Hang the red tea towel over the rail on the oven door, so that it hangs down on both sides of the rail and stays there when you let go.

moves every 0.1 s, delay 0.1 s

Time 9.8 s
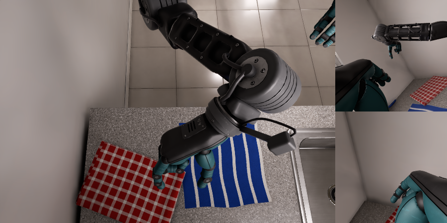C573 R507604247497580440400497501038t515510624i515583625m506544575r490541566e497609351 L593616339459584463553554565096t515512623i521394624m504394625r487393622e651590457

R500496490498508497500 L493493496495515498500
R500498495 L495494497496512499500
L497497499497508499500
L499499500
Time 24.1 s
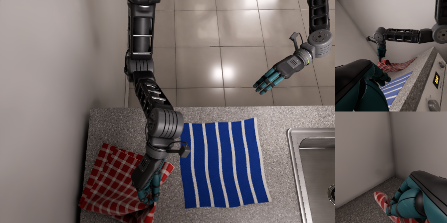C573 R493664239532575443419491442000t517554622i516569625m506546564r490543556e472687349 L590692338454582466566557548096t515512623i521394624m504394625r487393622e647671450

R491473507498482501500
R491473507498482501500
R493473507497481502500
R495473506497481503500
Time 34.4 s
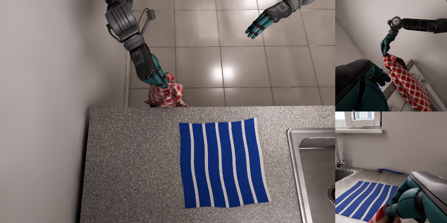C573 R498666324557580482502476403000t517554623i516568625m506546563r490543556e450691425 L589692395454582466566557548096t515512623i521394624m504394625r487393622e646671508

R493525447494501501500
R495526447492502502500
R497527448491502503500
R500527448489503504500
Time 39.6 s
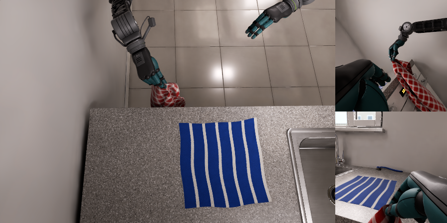C573 R497678332556579475501469405000t517554623i516568625m506546563r490543556e449695445 L589692395454582466566557548096t515512623i521394624m504394625r487393622e646671508

R497455485e496488460
R498468476
R499486463
R500500452
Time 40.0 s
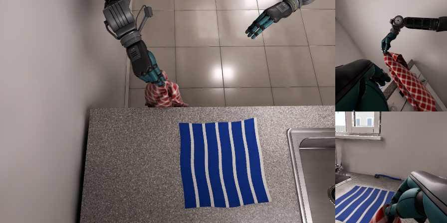C573 R496662325556579475501469405000t517554623i516568625m506546563r490543556e447691429 L589692395454582466566557548096t515512623i521394624m504394625r487393622e646671508

R500510447499500500500
R501515446498500500500
R501521449496501501500
R501526451494502502500
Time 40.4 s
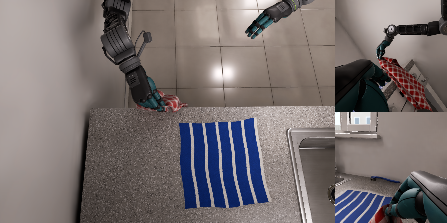C573 R496667302556579474502468405000t517554623i516568625m506546563r490543556e450684413 L589692395454582466566557548096t515512623i521394624m504394625r487393622e646671508

R501532455492503504500
R501536456490503505500
R501538457490504505500
R501538457490504505500
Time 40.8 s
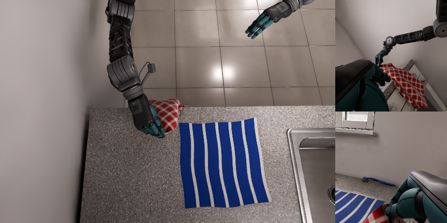C573 R496680284550578464501457409000t517554623i516568625m506546563r490543556e455683407 L589692395454582466566557548096t515512623i521394624m504394625r487393622e646671508

R501536459490504505500
R501534462491503504500
R500526471493502503500
R500518480495502503500
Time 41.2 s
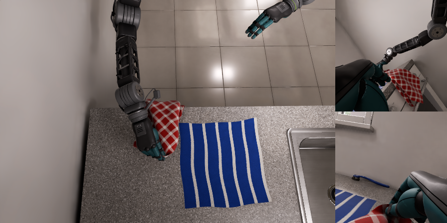C573 R497692270545577454501448414000t517554623i516568625m506546563r490543556e460680402 L589692395454582466566557548096t515512623i521394624m504394625r487393622e646671508

R500509490
hold
hold
hold
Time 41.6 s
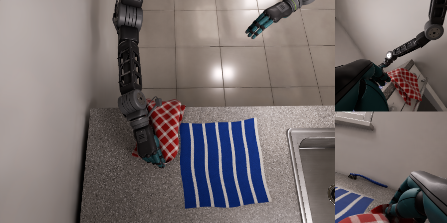C573 R497695266543576451501446416000t517554623i516568625m506546563r490543556e463678399 L589692395454582466566557548096t515512623i521394624m504394625r487393622e646671508

hold
hold
hold
hold
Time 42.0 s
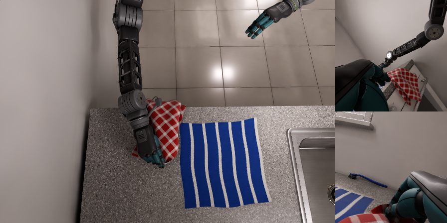C573 R497695266543576451501446416000t517554623i516568625m506546563r490543556e463678399 L589692395454582466566557548096t515512623i521394624m504394625r487393622e646671508

hold
hold
hold
hold
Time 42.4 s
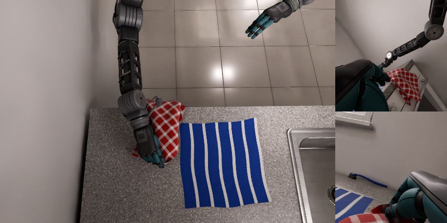C573 R497695266543576451501446416000t517554623i516568625m506546563r490543556e463678399 L589692395454582466566557548096t515512623i521394624m504394625r487393622e646671508

hold
B501499500
B509494500
B521486500
B533478500
B538475500
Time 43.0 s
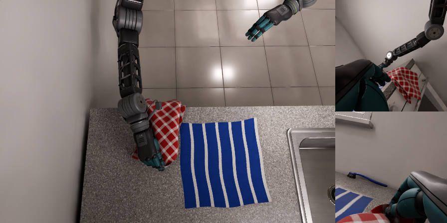C573 R497696261543576452501446416000t517554623i516568625m506546563r490543556e463678395 L589692390454582466566557548096t515512623i521394624m504394625r487393622e646671504

B533479500
R500501501 B519488500
hold
hold
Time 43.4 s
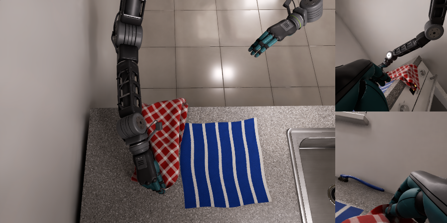C573 R497694245543576451501445416000t517554623i516568625m506546563r490543556e463678379 L590692375454582466566557548096t515512623i521394624m504394625r487393622e647671489

hold
hold
hold
hold
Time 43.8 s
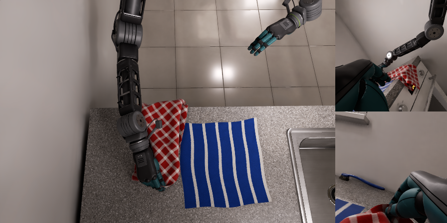C573 R497695247543576451501446416000t517554623i516568625m506546563r490543556e463678380 L589692377454582466566557548096t515512623i521394624m504394625r487393622e647671489

hold
hold
hold
hold
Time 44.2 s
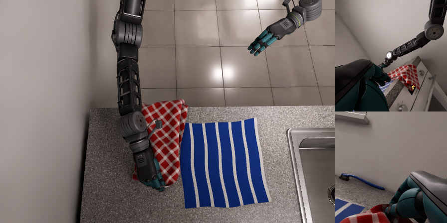C573 R497695247543576451501446416000t517554623i516568625m506546563r490543556e463678380 L589692377454582466566557548096t515512623i521394624m504394625r487393622e647671489

hold
hold
hold
hold
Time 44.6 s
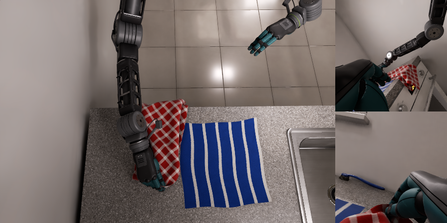C573 R497695247543576451501446416000t517554623i516568625m506546563r490543556e463678380 L589692377454582466566557548096t515512623i521394624m504394625r487393622e647671489

hold
B498501500
B489507500
B476515500
B466523500
B463525500
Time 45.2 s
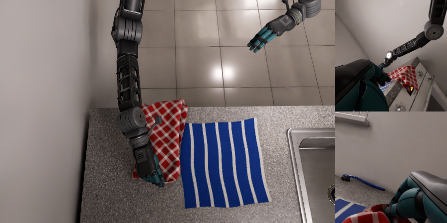C573 R497694253543576451501445416000t517554623i516568625m506546563r490543556e463678385 L589692382454582466566557548096t515512623i521394624m504394625r487393622e647671494

B469520500
B483511500
hold
hold
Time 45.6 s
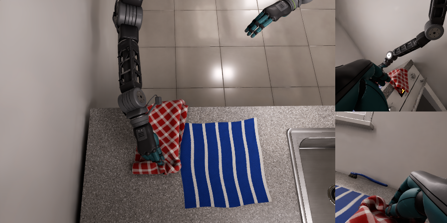C573 R497696267543576451501446416000t517554623i516568625m506546563r490543556e463678399 L589692397454582466566557548096t515512623i521394624m504394625r487393622e646671509

hold
hold
hold
hold
